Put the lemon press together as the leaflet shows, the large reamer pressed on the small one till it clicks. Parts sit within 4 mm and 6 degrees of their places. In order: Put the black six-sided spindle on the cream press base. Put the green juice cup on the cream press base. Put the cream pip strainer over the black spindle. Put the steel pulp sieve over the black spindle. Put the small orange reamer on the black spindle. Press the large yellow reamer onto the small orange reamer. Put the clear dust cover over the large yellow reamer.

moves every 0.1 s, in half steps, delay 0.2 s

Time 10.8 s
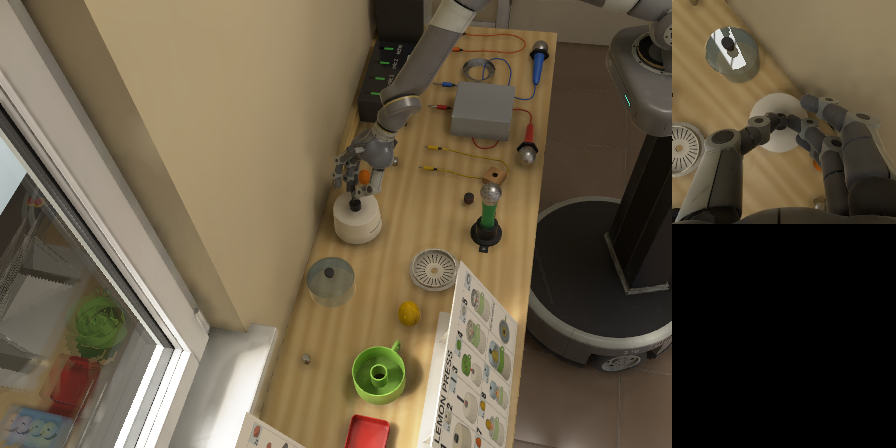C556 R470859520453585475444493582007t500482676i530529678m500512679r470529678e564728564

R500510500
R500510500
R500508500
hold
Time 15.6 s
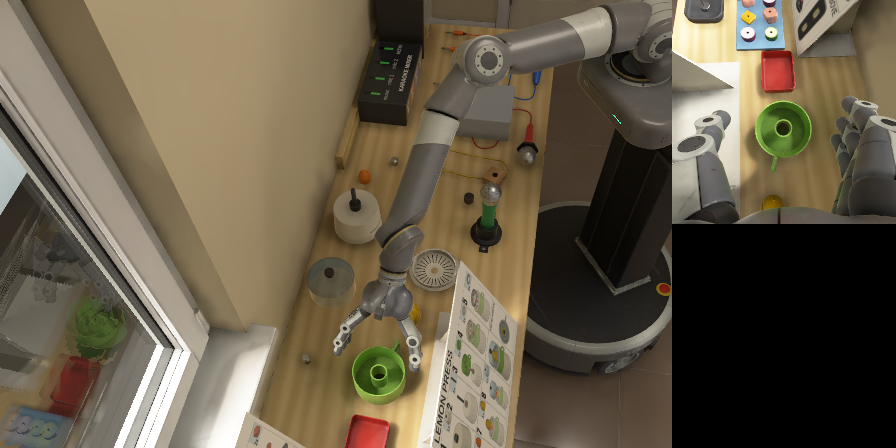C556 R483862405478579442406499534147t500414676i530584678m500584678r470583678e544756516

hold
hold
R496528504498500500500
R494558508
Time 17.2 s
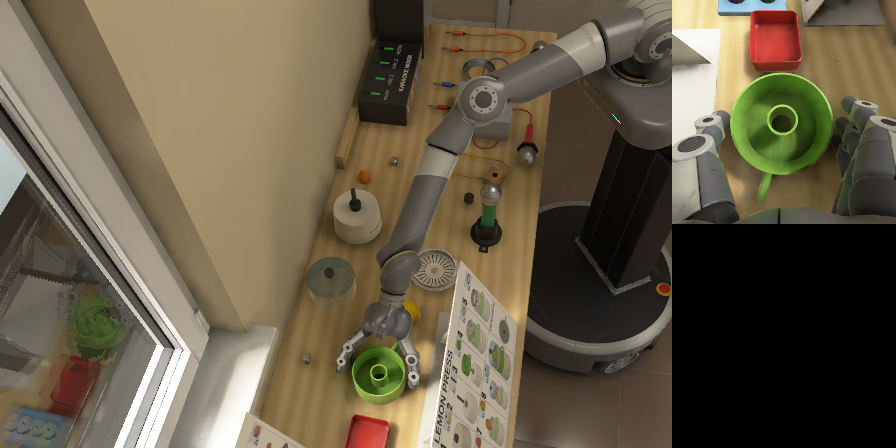C556 R481890407478576438406499533147t500414676i530584678m500584678r470583678e546783516

hold
Rt500506500i500496500m500495500r500496500
hold
Ri500496500m500495500r500496500
Rt500503500i500496500m500495500r500496500
Ri500496500m500495500r500496500
Rt500502500i500496500m500495500r500496500
Rt500503500i500496500m500495500r500496500
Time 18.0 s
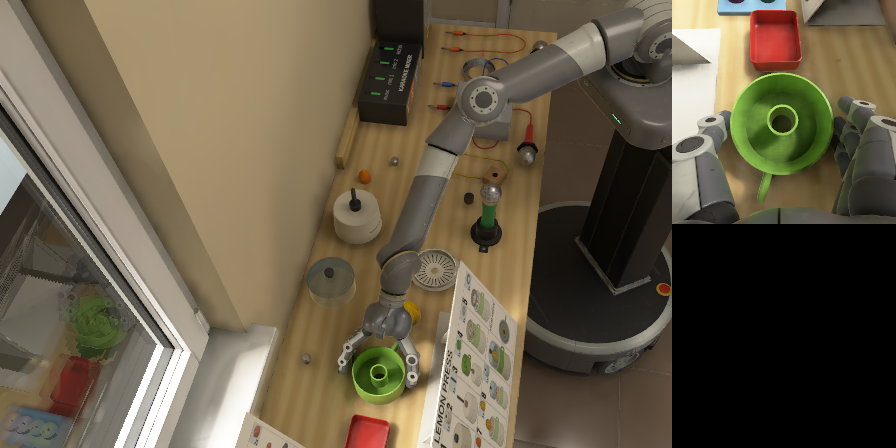C556 R481890407478576438406499533131t500421676i530576678m500575678r470576678e546783516

Rt500503500i500496500m500495500r500496500
Rt500504500i500496500m500495500r500496500
Rt500504500i500496500m500495500r500496500
Rt500502500i500496500m500495500r500496500
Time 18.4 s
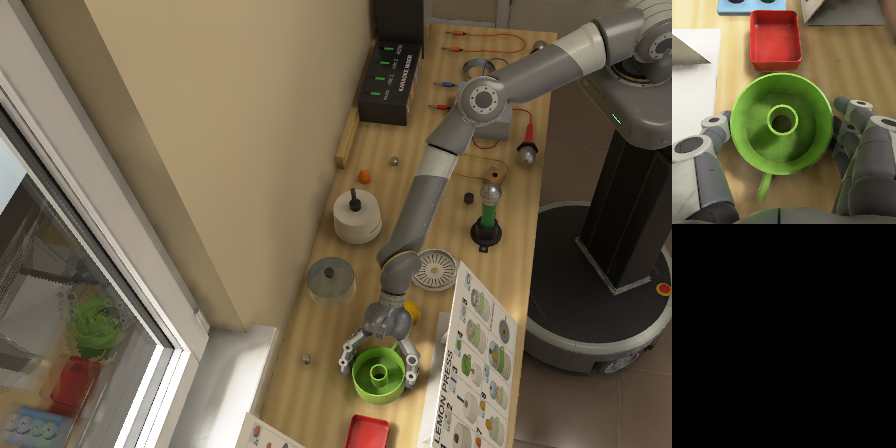C556 R481890407478576438406499533121t500424676i530571678m500569678r470571678e546783516

Rt500498500i500496500m500501500r500496500
Ri500496500m500501500r500496500
Ri500496500r500496500
Ri500496500r500496500
Ri500496500r500496500
Ri500496500r500496500
Ri500495500r500495500
Rt500510501i500498500m500497500r500498500
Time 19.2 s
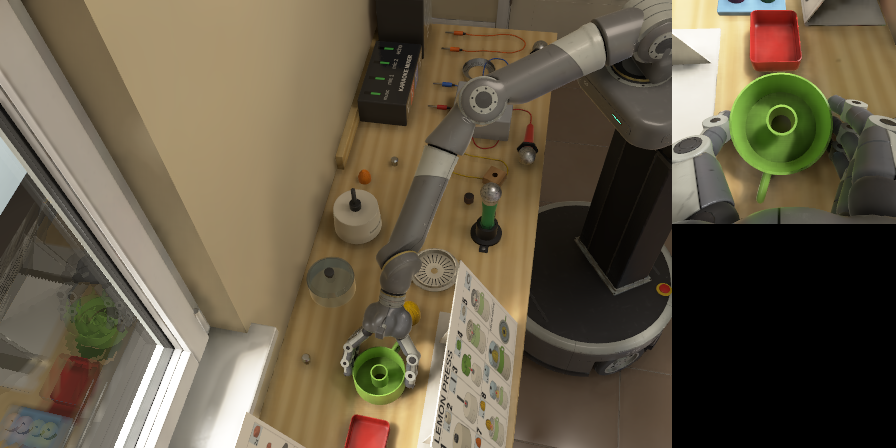C556 R481890407478576438406499533124t500422676i530564678m500570678r470564678e546783516

Rt500521502i500494501m500491501r500494501
Rt500532501i500488500m500486501r500488500
Rt500532500i500484500m500485501r500484500
Rt500532500i500481500m500483501r500481500
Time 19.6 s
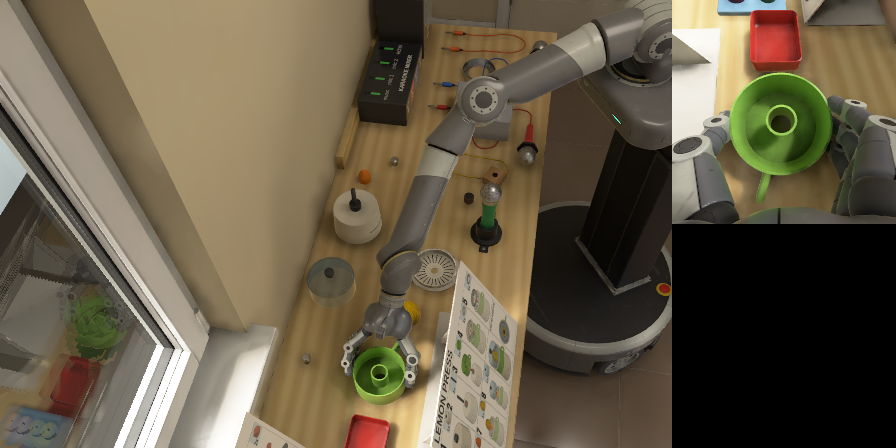C556 R481890407478576439406499533118t500426676i530564678m500568678r470564678e546783516

Rt500531500
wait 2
R490474510
R477450523
R469438549500498500500
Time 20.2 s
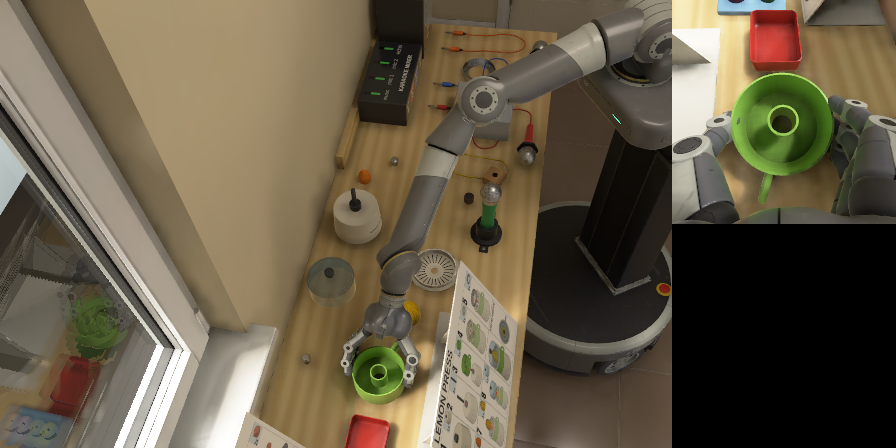C556 R481888407478576439406499533118t500427676i530564678m500568678r470564678e545782517

R466440571e480464576
R466440583498496500500
R472442587
R478446592500496498500
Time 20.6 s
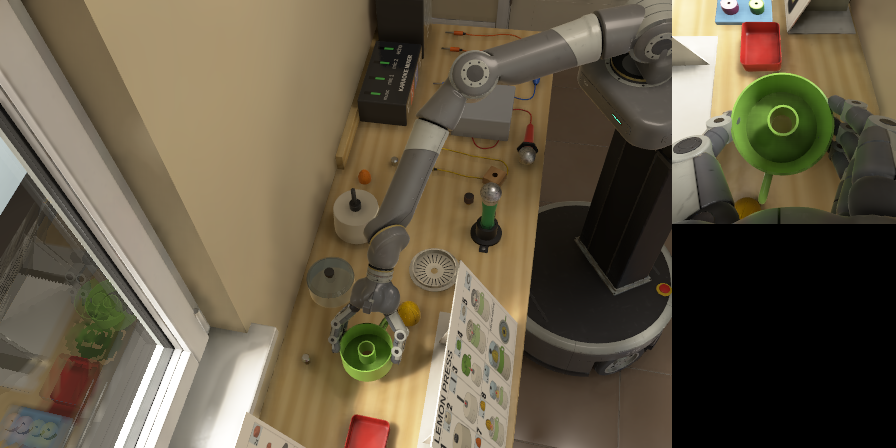C556 R473875421478575438405498532118t500427676i530564678m500568678r470564678e541773531

R482448592500496498500
R484450594500496498500
R486452596500496498500
R486452596500496500500
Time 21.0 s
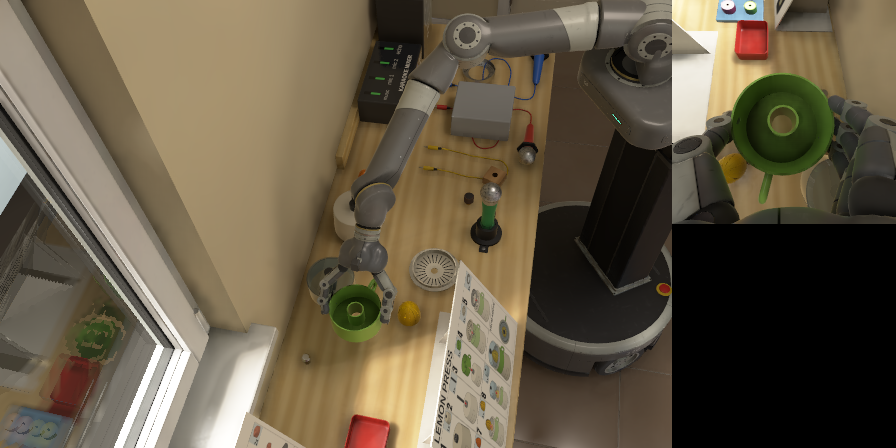C556 R469864442480576438404499530118t500427676i530564678m500568678r470564678e540764550

R490456598500496500500e516484584
R492458600500496498500e520492584
R492460602500496498500e524486579
R492460600500496500500e526484573
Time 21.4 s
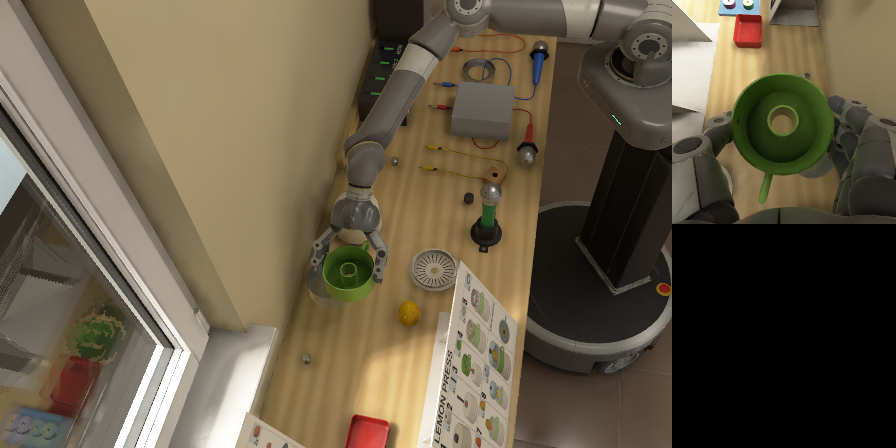C556 R466852466481576437404498527118t500427676i530564678m500568678r470564678e544759569

R496466600500496498500
R498468604500496498500
R500474604498496498500
R502480604498496500500
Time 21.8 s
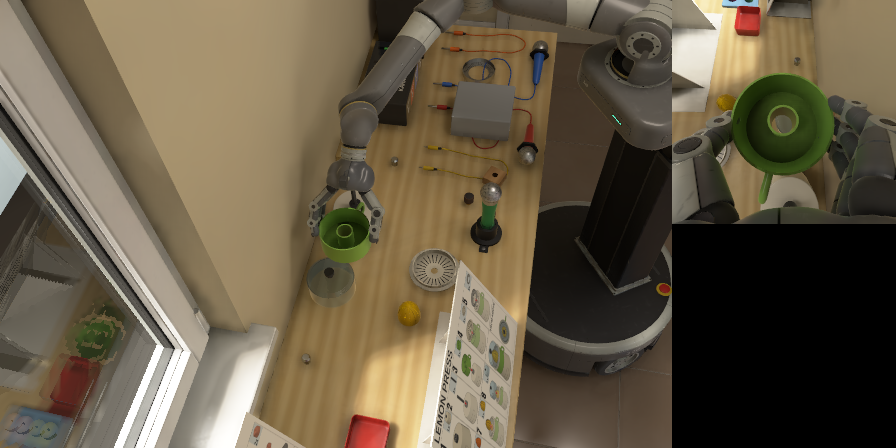C556 R465846486483576437403498525118t500427676i530564678m500568678r470564678e550756584

R506488606500496500500
R510496602500496498500e535510555
R512506594500496498500
R512514574
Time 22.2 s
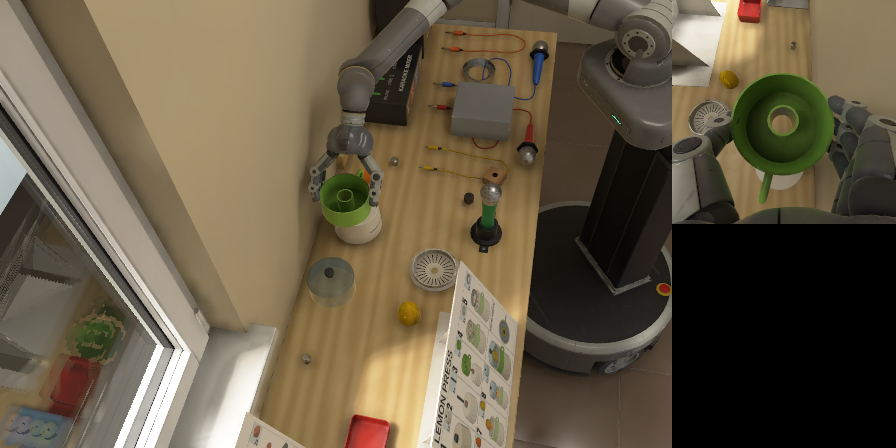C556 R466843509484575436403499522118t500427676i530564678m500568678r470564678e558756598

R513516552
R507510526
hold
hold
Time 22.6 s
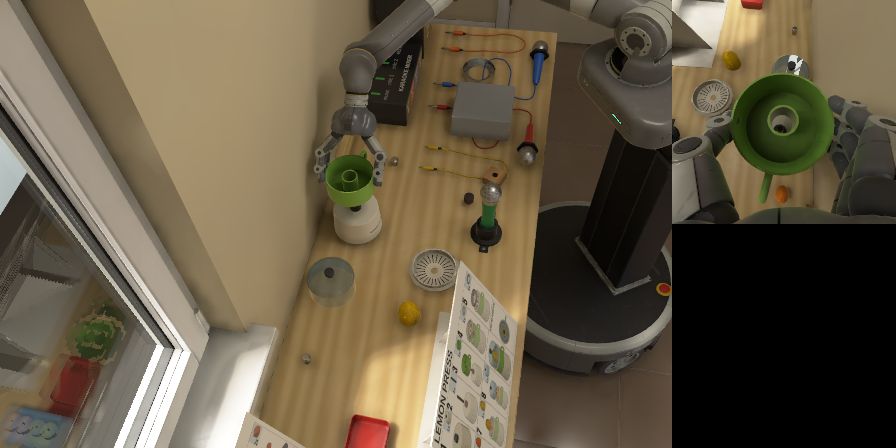C556 R468846521485575436402499521118t500427676i530564678m500568678r470564678e562758604

hold
hold
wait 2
R504522500
R506544502
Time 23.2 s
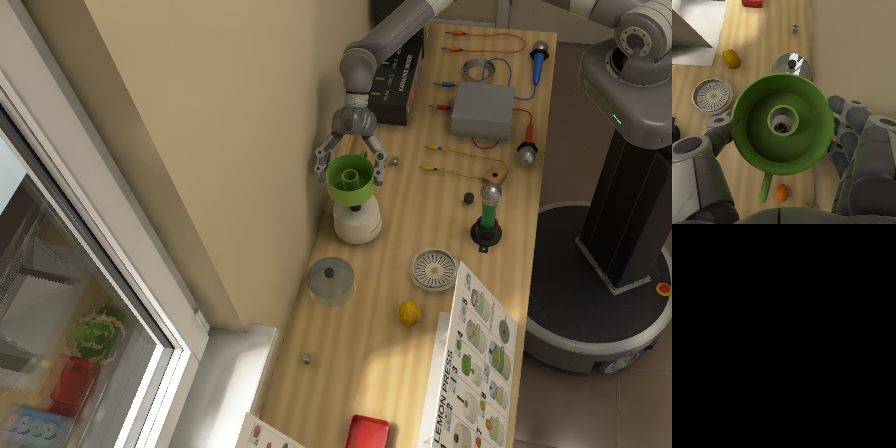C556 R468846521485575436402499521118t500427676i530564678m500568678r470564678e562758604

R504554500
R500554500
R500544500e498534496
R500530500
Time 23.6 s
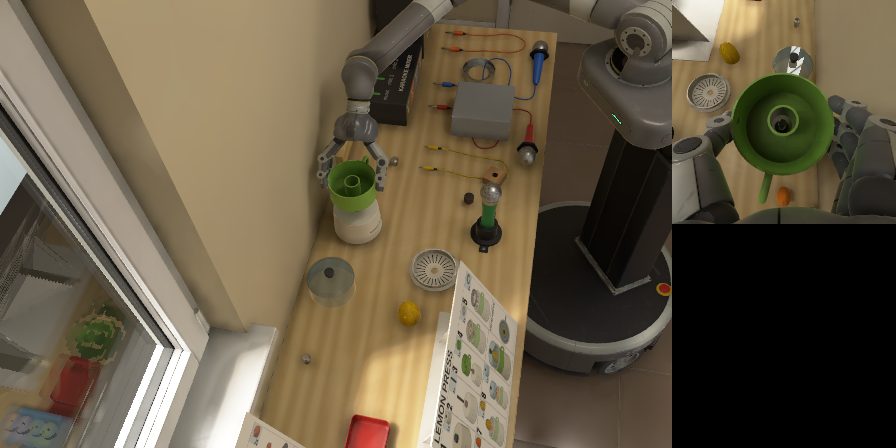C556 R469857521486575436402499521118t500427676i530564678m500568678r470564678e561765603

R502516500
hold
hold
hold
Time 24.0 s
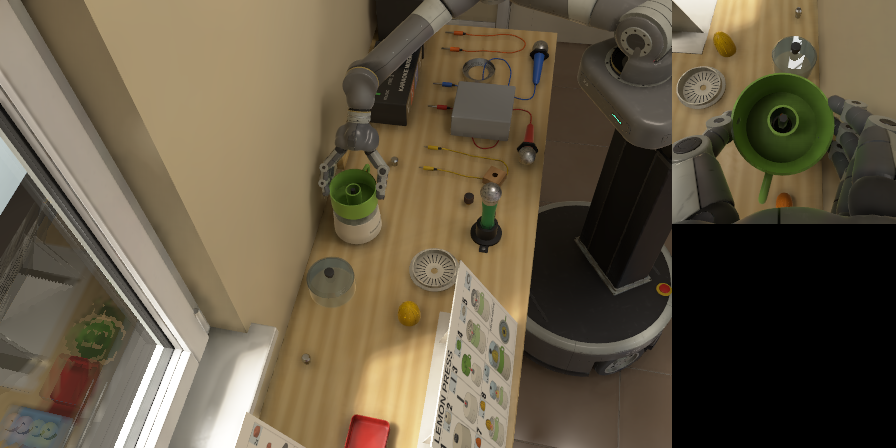C556 R469862521485575436402499521118t500427676i530564678m500568678r470564678e561768603

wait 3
R500504500
R500508500
R500510500
R500510500
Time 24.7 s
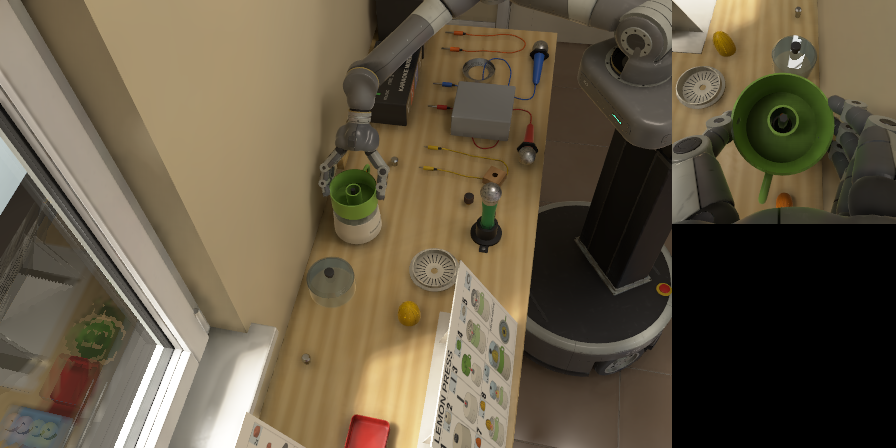C556 R469862521485575436402499521118t500427676i530564678m500568678r470564678e561769602

R500510500
R500510500
R500510500
R500510500
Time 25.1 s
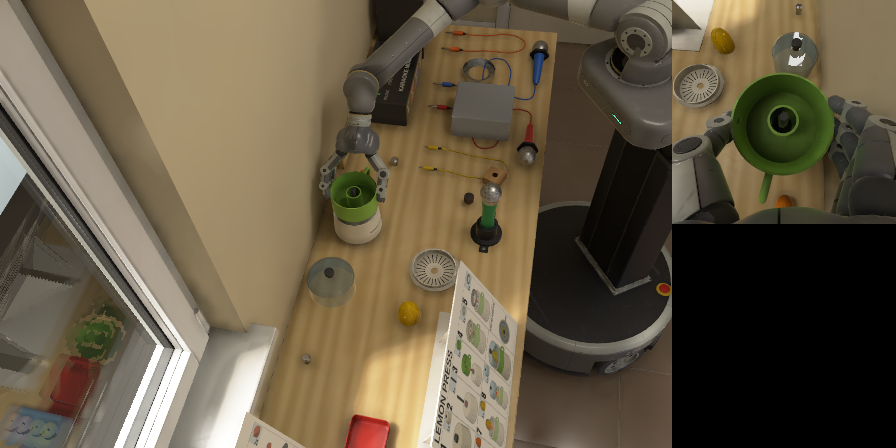C556 R469865521485575436402499521118t500427676i530564678m500568678r470564678e561770602

R500510500
R502510500
R502508500
hold
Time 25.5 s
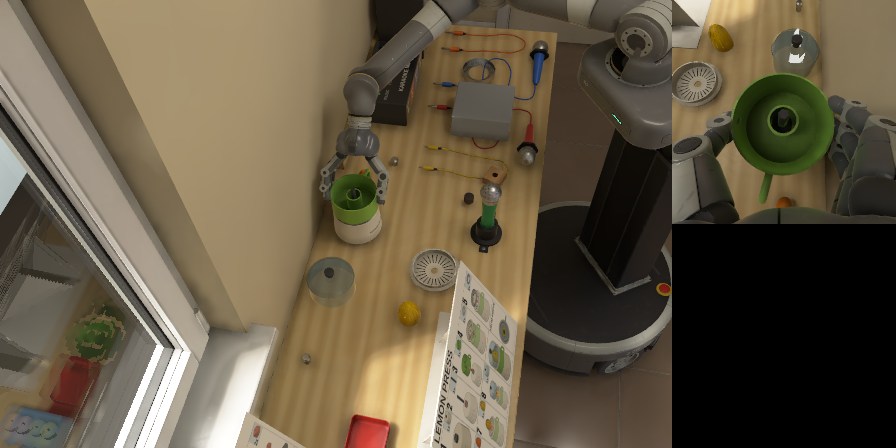C556 R469867521485575436402499521118t500427676i530564678m500568678r470564678e560772601

hold
R500500500t500520501i500488500m500489501r500488500
Rt500505500i500497500m500497500r500497500
Rt500499500i500501500m500501500r500501500
R500498500500500500500t500498500i500503500m500503500r500503500
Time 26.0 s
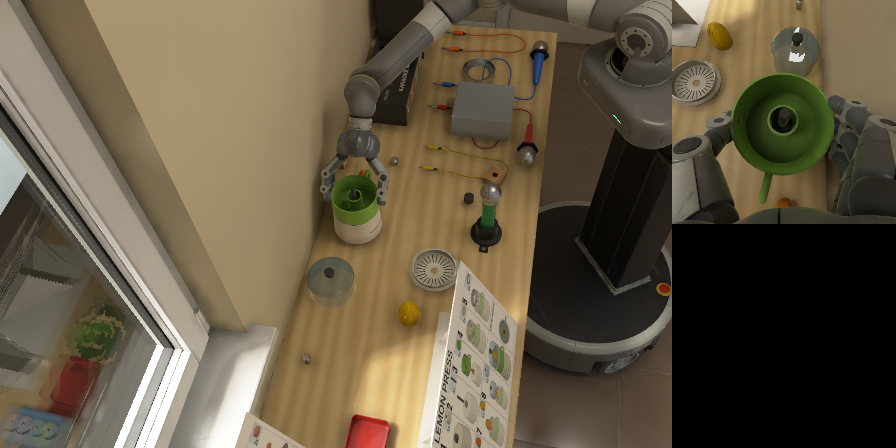C556 R469868521485576436402499521120t500425675i530565678m500569678r470565678e560772601

Rt500497500i500504500m500504500r500504500
Rt500496500i500507500m500505500r500507500
Rt500490500i500513500m500512500r500513500
R500486500t500497501i500507500m500505500r500507500
R500458498t500496501i500507500m500505500r500508500
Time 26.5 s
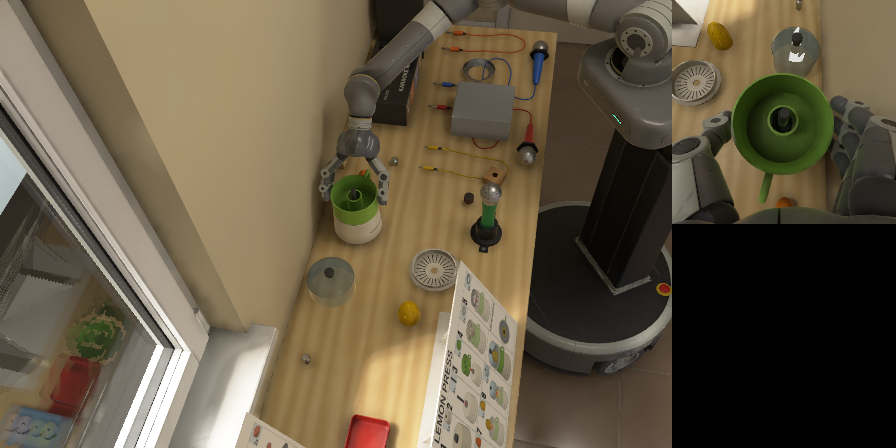C556 R469867521485576436402499521132t500420675i530573678m500576678r470573678e560772601

R506428494500504500500t500500501e512450518
R516410488502512500500
R533414475502520498500
R549434461502528498500i500501500
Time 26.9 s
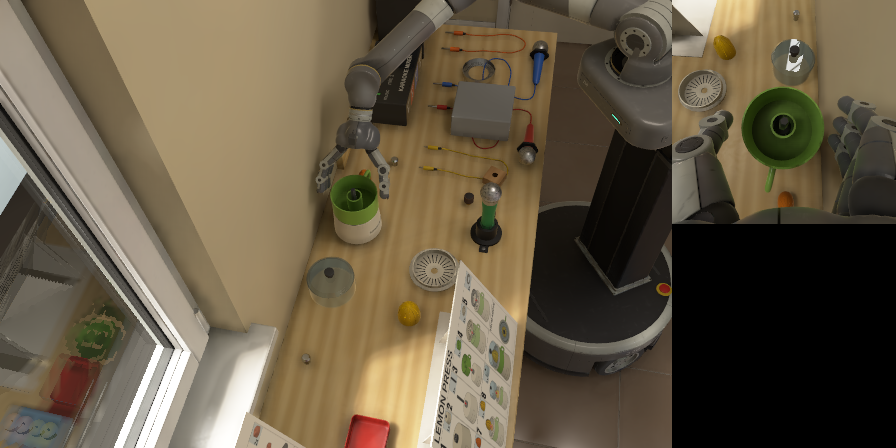C556 R470854520482576437403498526140t500417676i530580678m500581678r470581678e563760605

R557456453502530500500
R555474455502528498500
R553488457500526498500
R549496459500524498500
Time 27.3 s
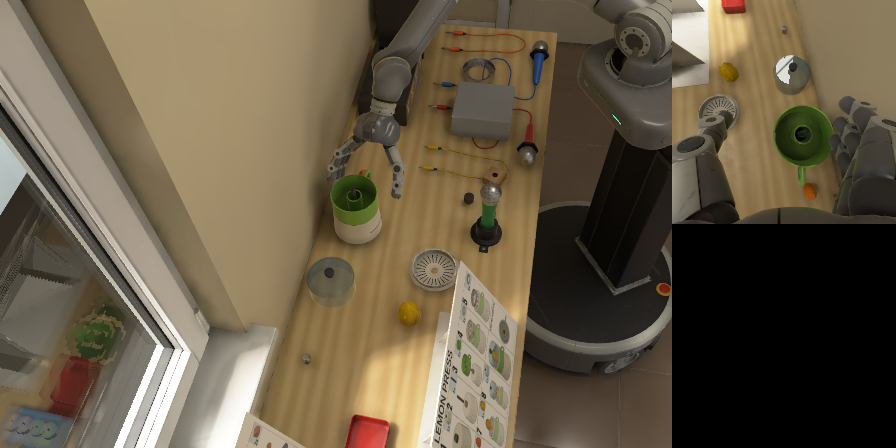C556 R482843511470577444411498546140t500417676i530581678m500581678r470581678e566735602

R549500459502524498500
R549502459502524498500
R547506459502524498500
R547512461502524498500e491440372
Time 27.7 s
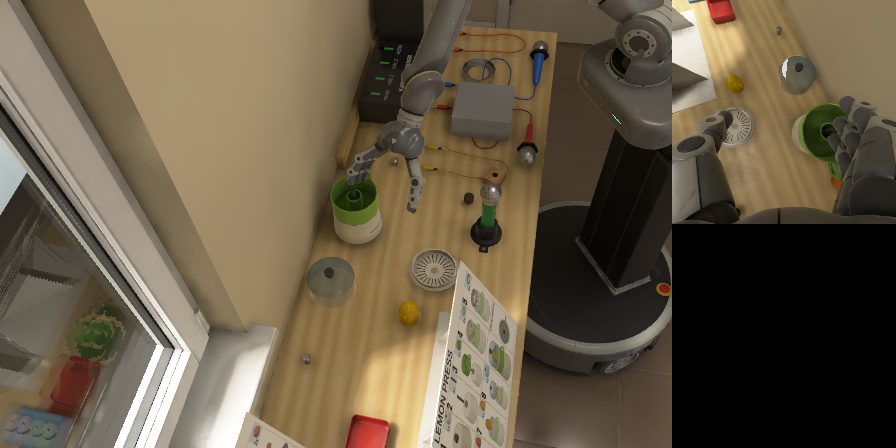C556 R494843501460578452423500564140t500417676i530581678m500581678r470581678e564712580

R547518461502526500500e493460380
R549526463504528500500
R549534459504528498500
R549540457504530498500
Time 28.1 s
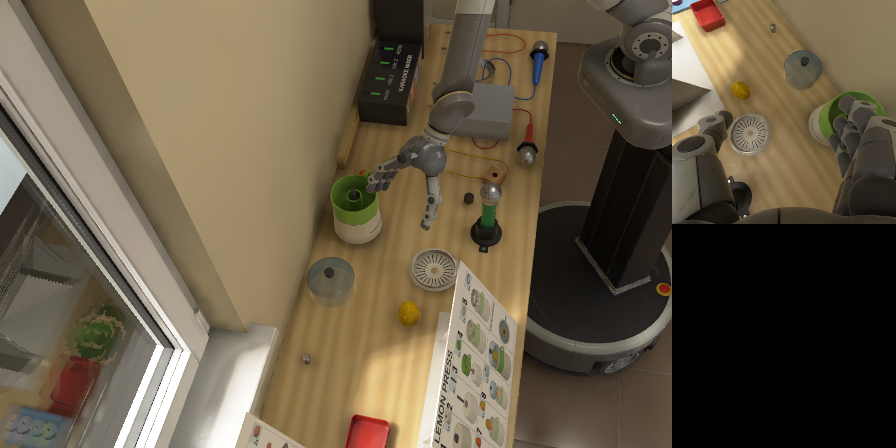C556 R504847493451579462438499578140t500417676i530581678m500581678r470581678e562702553

R551554459502532498500
R549566459502536496500
R543576461504538496500
R537582467504536498500
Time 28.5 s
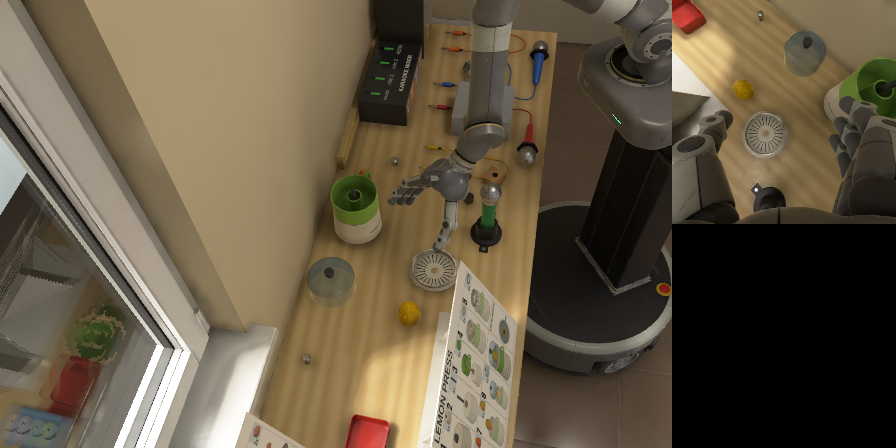C556 R514859485445580476460500592140t500417676i530581678m500581678r470581678e559707530

R531588475502536498500
R520588482502534496500
R512576488502524496500
R508558492500514498500
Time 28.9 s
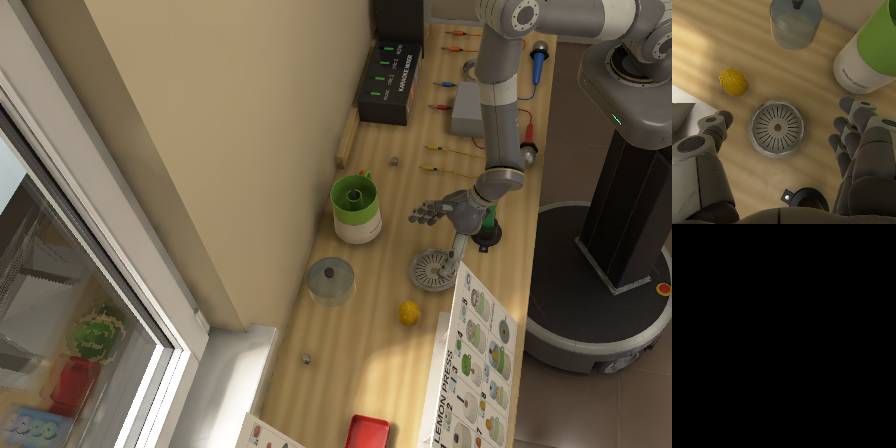C556 R519876481443582491483499598140t500417676i530581678m500581678r470581678e554723511

R504530496500508500500
R502508498
hold
hold
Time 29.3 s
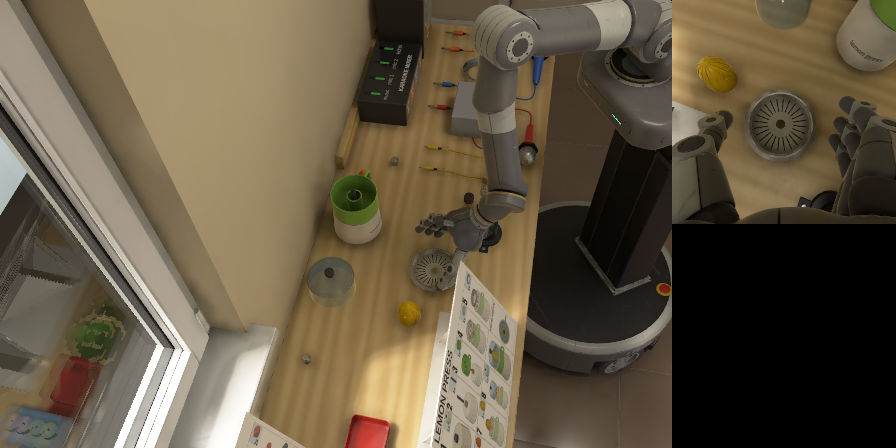C556 R520884480443582495490499600140t500417676i530581678m500581678r470581678e553731506

hold
Rt500498500i500507498m500501500r500507498
Rt500495500i500522493m500505500r500522493
Rt500493500i500529489m500508500r500530489
Rt500492500i500529486m500508500r500529486
Ri500525484r500525484
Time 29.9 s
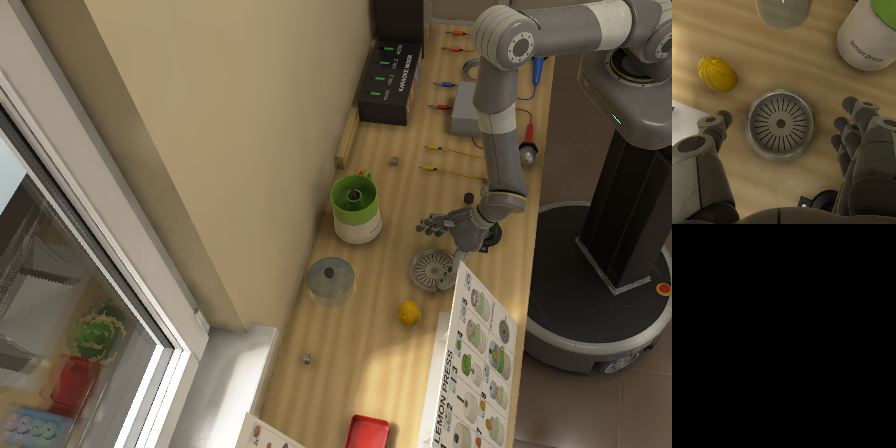C556 R520884480443582495490499599147t500414676i530594675m500584678r470594675e553731506

hold
Ri500508494r500508494
Ri500503498r500503498
R500504500t500504500m500495500
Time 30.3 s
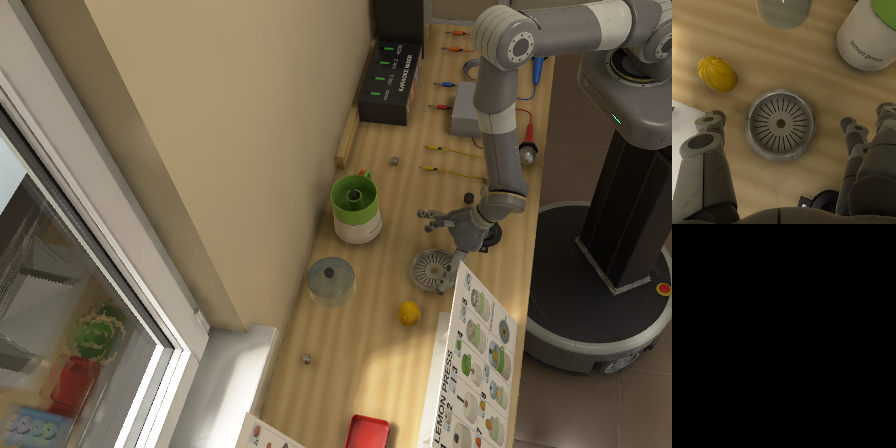C556 R520884480443582495490499599152t500407676i530624658m500591678r470624658e553731506

R500526498t500505500
R500548498m500495500
R500550498t500504500m500495500
R500538500t500504500m500495500
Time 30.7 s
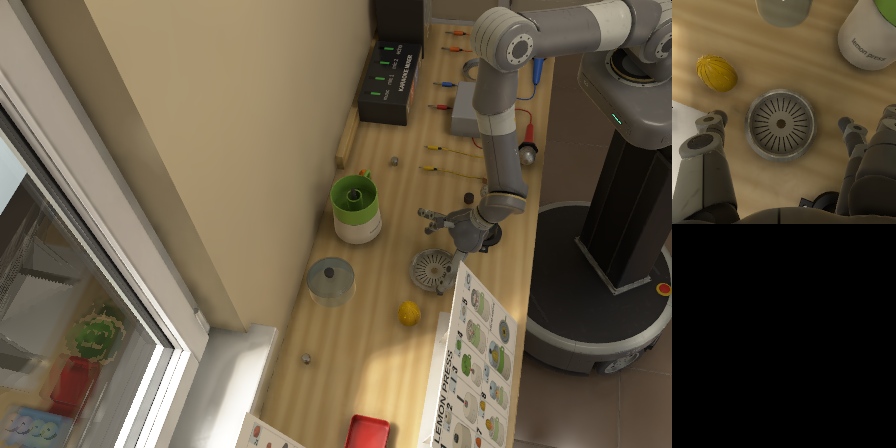C556 R521888480443582495490499599151t500411676i530625657m500586678r470624658e551737505

R500518500m500497500
Rt500503500
R500500500t500503501i500499501m500492502r500500499
Rt500501500i500500499m500500499r500501499
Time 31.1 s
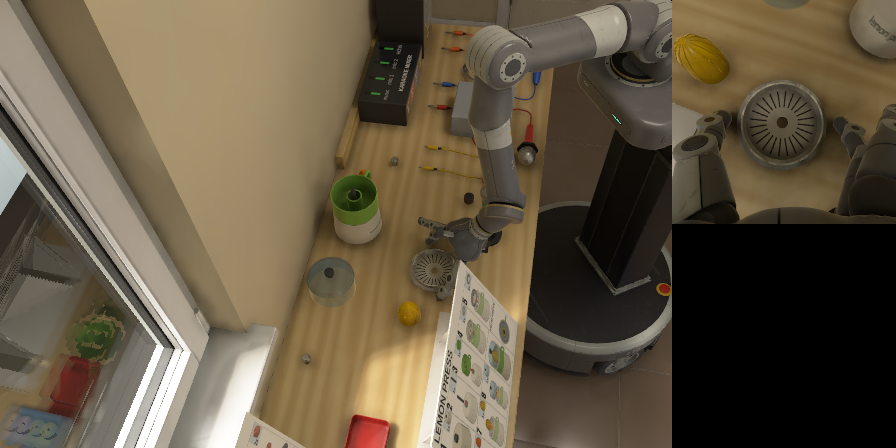C556 R520894480443582495490499599142t500416676i530625657m500580678r470623658e550742504

Rt500503500i500499501m500494501r500501499
Rt500500499i500501499m500504499r500503497
Rr500504496
hold
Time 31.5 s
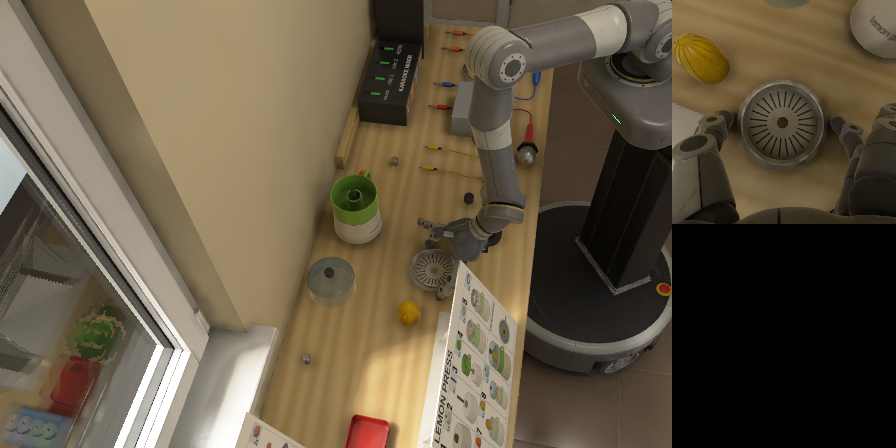C556 R520894480443582495490499599135t500418677i530622659m500577679r470621660e550742504

Rt500504500i500502498m500497500r500504496
Rt500513500m500489500
Rm500489500
Ri500502498m500489500r500504496
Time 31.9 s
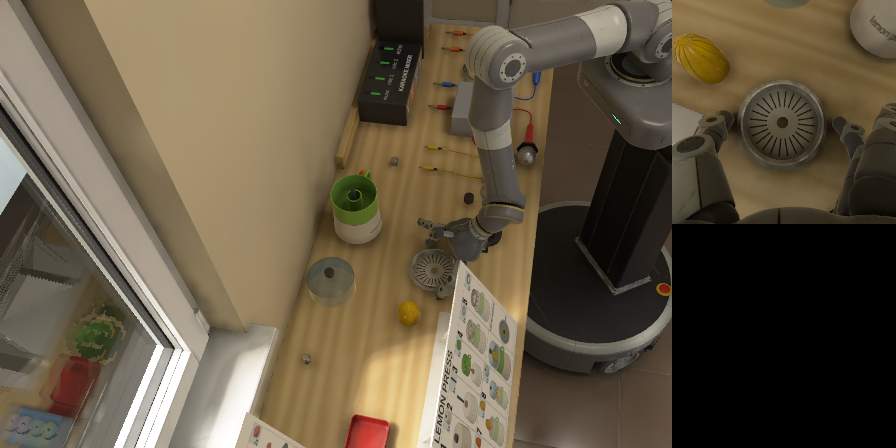C556 R520894480443582495490499599131t500422676i530623659m500576678r470621661e550742504

Rt500495500m500489500
Rt500497501i500502498m500493501r500504496
Rt500499501i500500499r500502498
Rt500507500i500499500m500493500
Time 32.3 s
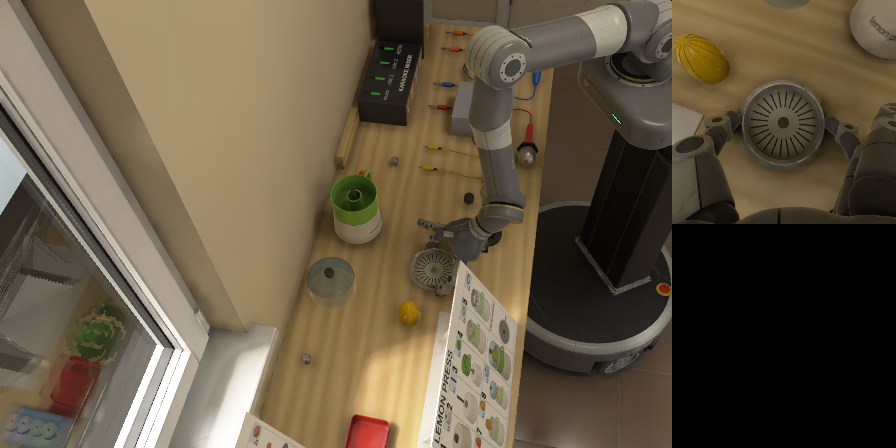C556 R520894480443582495490499599117t500424676i530622659m500564678r470620661e550742505

Rr500502499
Rt500507500i500502498m500492500
Rt500507500i500503497m500491500r500502498
R500496500t500508500m500489500r500499501
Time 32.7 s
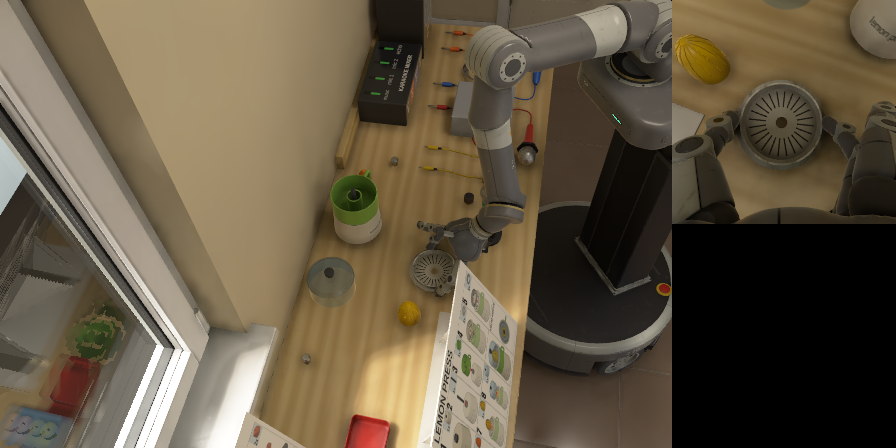C556 R520894480443582495490499599113t500427676i530616664m500563678r470620661e550742505

R496470500t500509501i500503497m500488500r500496503
R488440502t500510501i500504497m500486500
R478416503500498500500t500511501i500504497m500484500r500498501
R468402507t500512501i500503497m500483500r500497502
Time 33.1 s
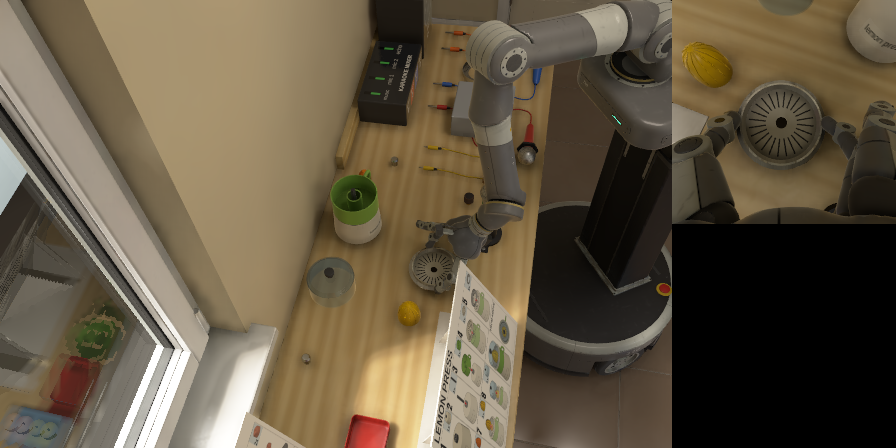C556 R519888480443582495490499599110t500429676i530614666m500562678r470617664e552735506

R458400511t500513501i500501499m500481500r500496503
R454404515t500514501m500480500r500495504
R445410523500498500500i500496503m500478499r500496503
R439416531t500515501m500477499r500497502
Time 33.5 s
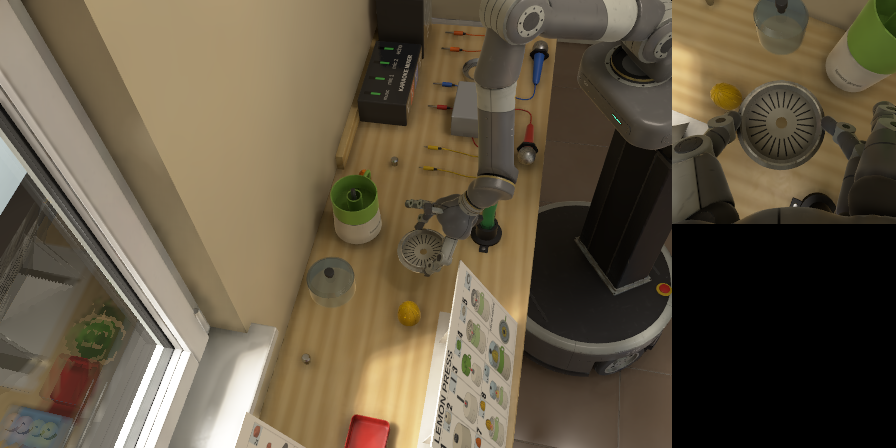C556 R509864483443582494489499599109t500429676i530617663m500562678r470612667e559714512

R433426536500498500500t500516501m500476499
R429436542t500517501i500496502m500475499r500498501
R423450552500498500500t500518501i500497502m500473499r500497501
R419464562t500519501i500496503m500472498r500497502
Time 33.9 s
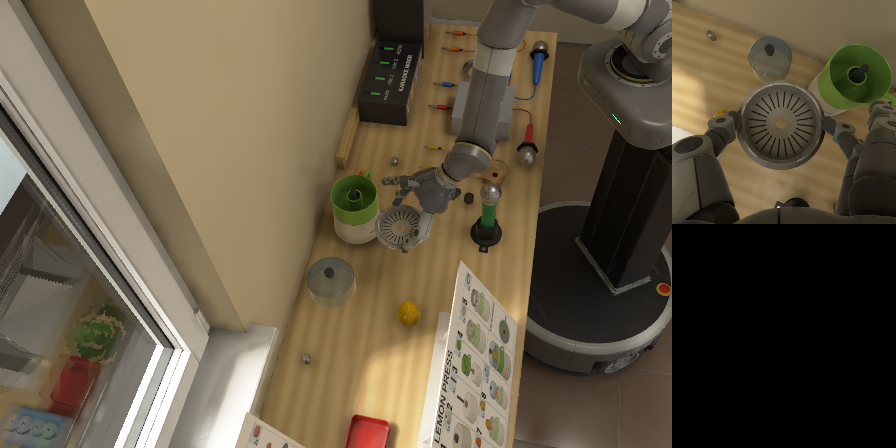C556 R494848491443582493487499599109t500429676i530611667m500562678r470609669e565702520

R420482568500498500500t500520501i500495503m500470498r500497502
R424498574
R434512577500498500500t500521501i500498501m500468498r500497502
R446520575t500522501i500497501m500467497r500497501
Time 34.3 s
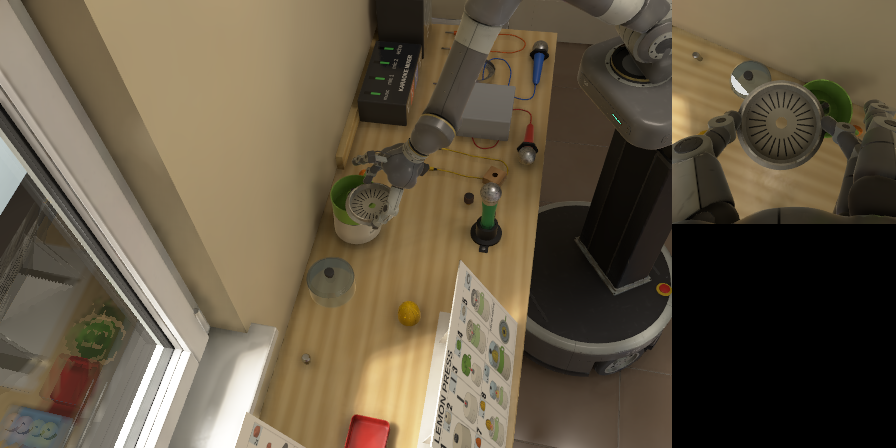C556 R477845507443582493486499599109t500430676i530606671m500561678r470606671e562702529

R466524565t500523501i500497502m500466497r500497501
R485520550t500524500i500496502m500465496r500497501
R495510526t500525500i500497502m500463496r500498501
hold
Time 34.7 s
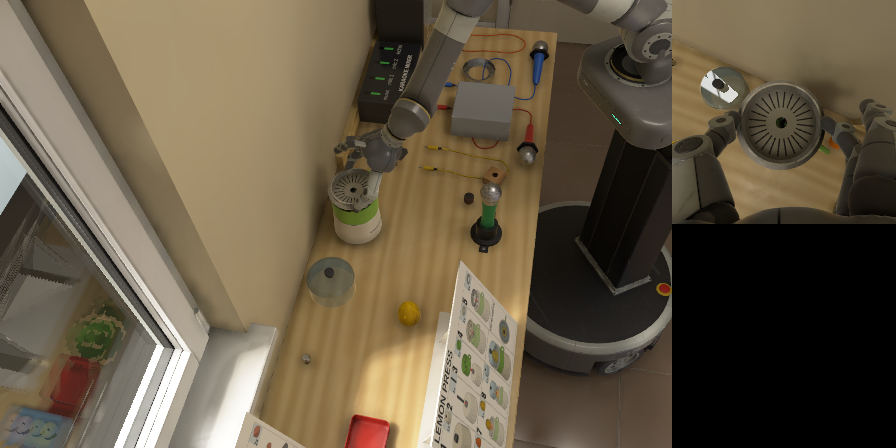C556 R470850520443582493485499599108t500430676i530603672m500561678r470602672e557708541

R502500498500498500500t500526500i500497501m500460495r500498502
hold
Rt500528500i500497501m500458494r500497502
Rt500529500i500498501m500456494r500497501
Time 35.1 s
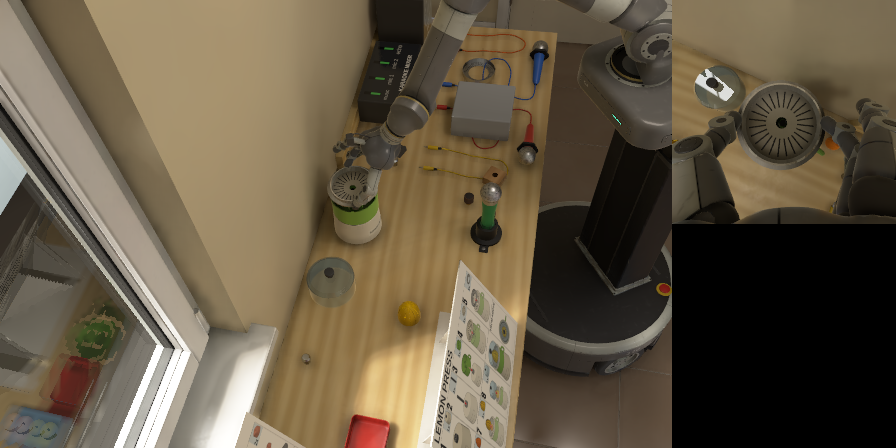C556 R470850520443582492484499599108t500430676i530600674m500562678r470601673e557708543

hold
Rt500531500i500497502m500454493r500497501
hold
R500504502
R500508502i500498501r500498501
R500510502
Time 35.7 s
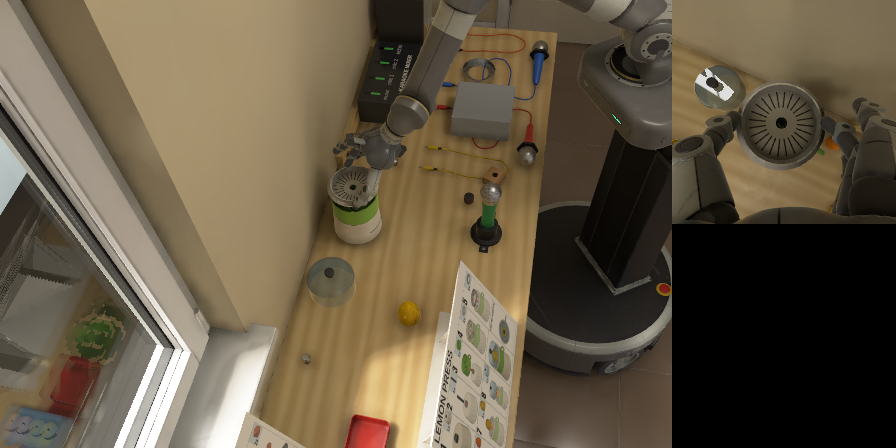C556 R470850520443582492484499599108t500430676i530596676m500561678r470597675e556709543

R500510502
R500510500
R500510500
R500510500
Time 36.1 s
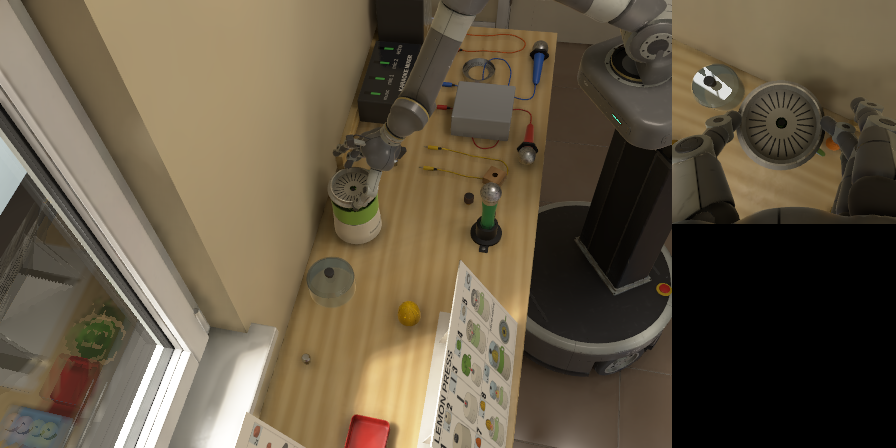C556 R470853520443582492484499599108t500430676i530595676m500561678r470595676e555711544

R500510500
R500510500
R500510500
R500512500
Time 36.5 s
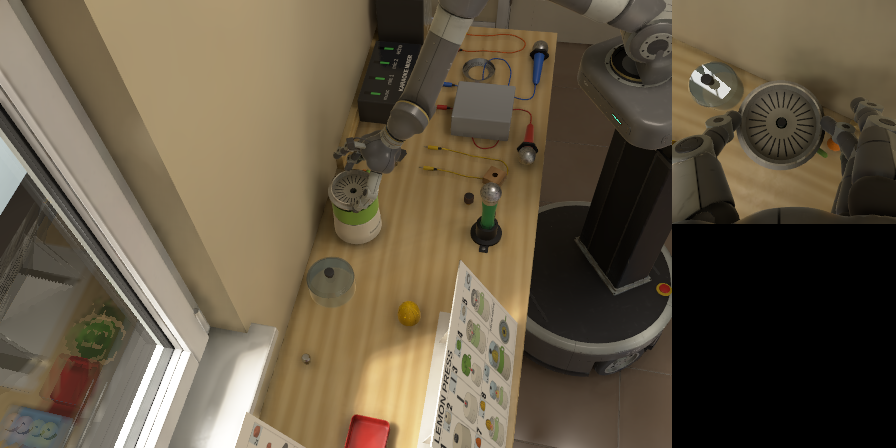C556 R470855520443582492484499599108t500430676i530595676m500561678r470595676e554712544

R502512500
R502510500
R500510500
R500510500
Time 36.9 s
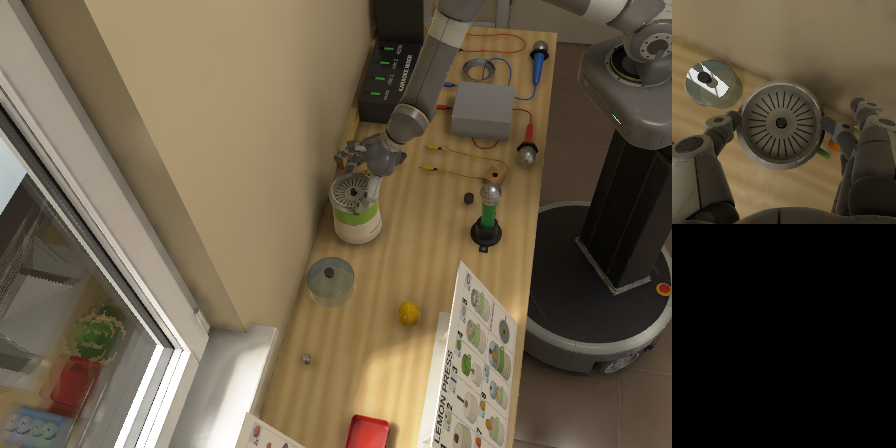C556 R470858520443582492484499599108t500430676i530595676m500561678r470595676e553714545

R500500500
hold
hold
hold
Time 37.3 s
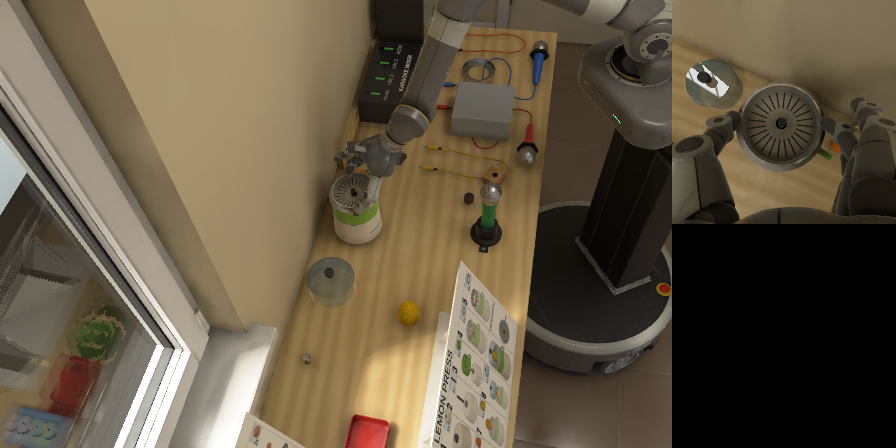C556 R470858520443582492484499599108t500430676i530595676m500561678r470595676e553715546

hold
hold
R502502500
R502504500
R500504500
